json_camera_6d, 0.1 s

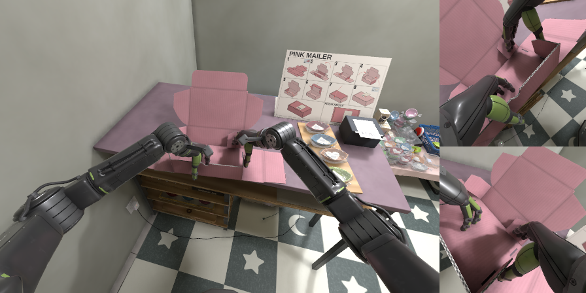R 79 24 734, -22 67 71, -32 -74 60, 94, tips 15 -7 124, 21 102 125, 4 101 126, -13 102 122, -27 101 104. L -70 81 695, 1 80 59, -43 54 -72, 74, tips 15 -10 128, 21 -85 126, 3 -112 121, -13 -95 122, -27 -96 107. Base. Head 3 46. Camera 1369, 0 -71 -70
{"right": {"position": [0.079, 0.024, 0.734], "rotation": [-0.923, 0.091, -0.375, -0.315, -0.738, 0.597], "gripper": 0.094, "thumb": [0.015, -0.007, 0.124], "index": [0.021, 0.102, 0.125], "middle": [0.004, 0.101, 0.126], "ring": [-0.013, 0.102, 0.122], "little": [-0.027, 0.101, 0.104]}, "left": {"position": [-0.070, 0.081, 0.695], "rotation": [0.901, 0.254, -0.352, -0.434, 0.538, -0.723], "gripper": 0.074, "thumb": [0.015, -0.010, 0.128], "index": [0.021, -0.085, 0.126], "middle": [0.003, -0.112, 0.121], "ring": [-0.013, -0.095, 0.122], "little": [-0.027, -0.096, 0.107]}, "base": [0.000, 0.000, 0.000], "head": [0.050, 0.800]}

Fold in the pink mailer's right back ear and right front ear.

{"right": {"position": [0.078, 0.024, 0.736], "rotation": [-0.924, 0.085, -0.373, -0.309, -0.740, 0.598], "gripper": 0.094, "thumb": [0.015, -0.007, 0.125], "index": [0.021, 0.103, 0.125], "middle": [0.004, 0.102, 0.126], "ring": [-0.013, 0.102, 0.122], "little": [-0.027, 0.101, 0.104]}, "left": {"position": [-0.074, 0.105, 0.704], "rotation": [0.903, 0.242, -0.355, -0.429, 0.454, -0.781], "gripper": 0.084, "thumb": [0.015, 0.002, 0.126], "index": [0.021, -0.092, 0.126], "middle": [0.004, -0.103, 0.125], "ring": [-0.013, -0.096, 0.122], "little": [-0.027, -0.097, 0.106]}, "base": [0.000, 0.000, 0.000], "head": [0.051, 0.800]}
